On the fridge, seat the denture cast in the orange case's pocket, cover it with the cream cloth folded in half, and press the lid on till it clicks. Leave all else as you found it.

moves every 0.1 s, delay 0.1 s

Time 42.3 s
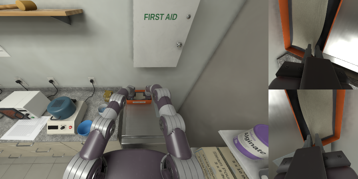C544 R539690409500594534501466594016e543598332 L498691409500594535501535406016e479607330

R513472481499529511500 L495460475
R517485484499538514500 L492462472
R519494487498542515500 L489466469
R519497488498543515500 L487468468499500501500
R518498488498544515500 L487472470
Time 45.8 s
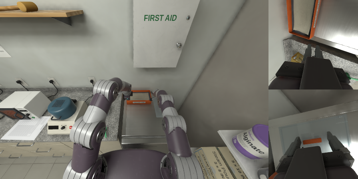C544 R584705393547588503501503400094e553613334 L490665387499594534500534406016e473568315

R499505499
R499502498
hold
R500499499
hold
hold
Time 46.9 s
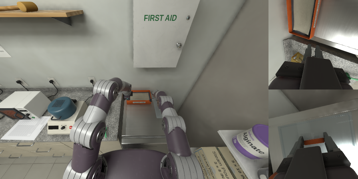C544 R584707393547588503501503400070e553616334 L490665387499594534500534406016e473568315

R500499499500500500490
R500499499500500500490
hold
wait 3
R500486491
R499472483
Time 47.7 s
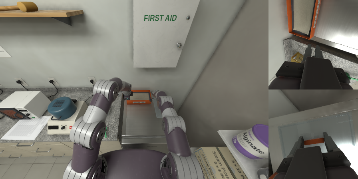C544 R584707392547588503501503400070e553616334 L490665387499594534500534406016e473568315

R495456479
R490449479500500500500
R480446487499496500500
R471452497499492500500
R467467508500484500500
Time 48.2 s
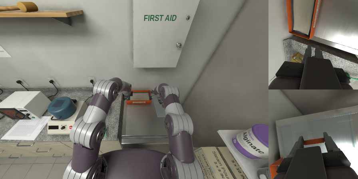C544 R578684385547588505506503400070e551590330 L490665387499594534500534406016e473568315

R466483516500477500500
R466493520500474500500
R468496521500474500500
R469498520501473500500
R468498519501473500500
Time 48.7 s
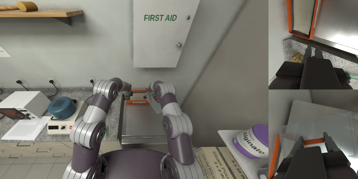C544 R561678394541588524547502412070e543583326 L490665387499594534500534406016e474568315

R468498519501473500500
R467498520500473500500
R467499519500474500500
R466499519501474500500
R464499521501474500500
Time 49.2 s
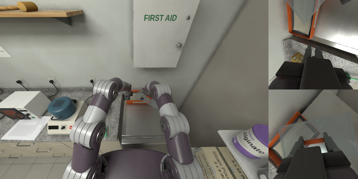C544 R544679405524588541583502445070e539585327 L490665387499594534500534406016e474568315

R462500522500473500500
R460501522500474501500
R459501523501475501500
R465501519501479500500
R474500514501484500500
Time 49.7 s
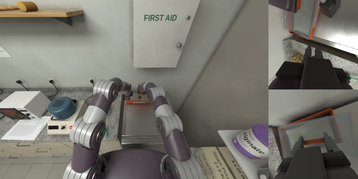C544 R524680418503588547599502490070e535594330 L490665387499594534500534406016e474568315

R485499507501491501500
hold
hold
hold
hold
hold
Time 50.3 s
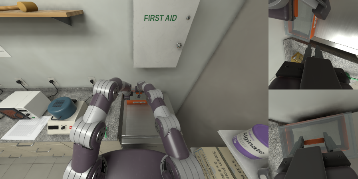C544 R518680421497588547600503501070e533600332 L490665387499594534500534406016e474568315

R501505504
R501511508
R501513506
R501510503
R500508500
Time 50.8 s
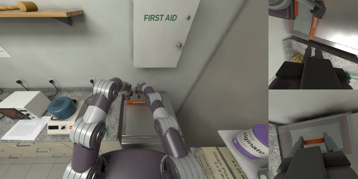C544 R519685424497588547600503501070e533608333 L490665387499594534500534406016e474568315

R500506498
R500504497
R500503498
hold
R500500498500500500500
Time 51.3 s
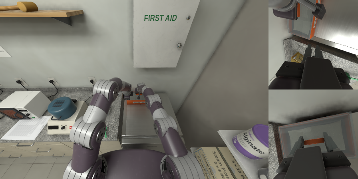C544 R519689424497588547600503500070e533612333 L490665387499594534500534406016e474568315

hold
R501499498
R501498498
hold
hold
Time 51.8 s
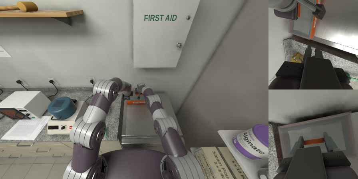C544 R519689424497588547600503500070e533613333 L490665387499594534500534406016e474568315

R501499498
R501502498
R500505498
R500508498
R501510498
R501513497
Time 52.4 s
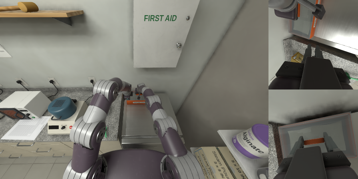C544 R519689425497588548600503500070e533615334 L490665388499594535500535406016e474568316

R501516497
R501518497
R501519497
hold
hold
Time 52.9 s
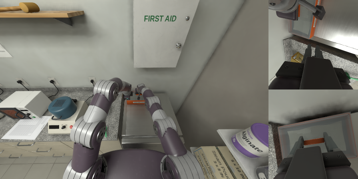C544 R519690426498587549600502500070e533617335 L490665389499594535500535406016e474569317

R500501498498500501518
R501501495
hold
R501500494
R502491490
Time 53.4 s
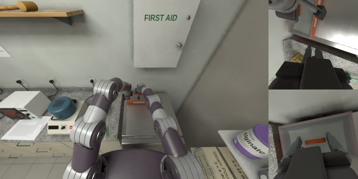C544 R519690424498588547600503500087e533613333 L490665388499594534500534406016e474569315

R502480484
R503469478
R505466470
R508469465
R510474461
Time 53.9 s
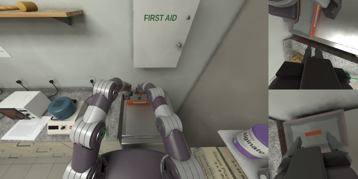C544 R520679415497588548600503500088e534591329 L490665387499594534500534406016e474568315

R512478460
R512480461
R510483466
R507488474
R504494485499500500500
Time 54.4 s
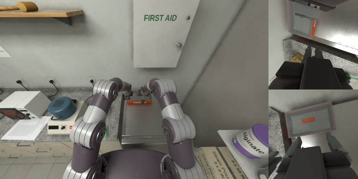C544 R525668396497588548600503500088e537569318 L490665388499594534500534406016e474568315

hold
R500499499
hold
hold
hold
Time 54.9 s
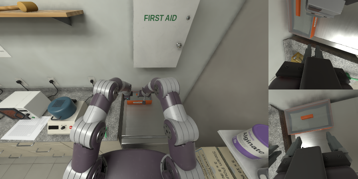C544 R527666393497588547600503500088e538567316 L490665388499594534500534406016e474568315

hold
hold
hold
hold
hold
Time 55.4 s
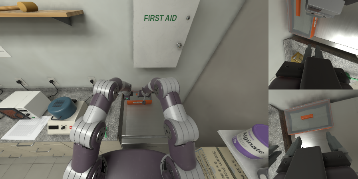C544 R526666393497588547600503500088e538567316 L490665388499594534500534406016e474568315

hold
hold
hold
hold
hold
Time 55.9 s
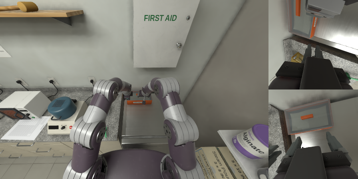C544 R526666393497588547600503500088e538567316 L490665388499594534500534406016e474568315

done
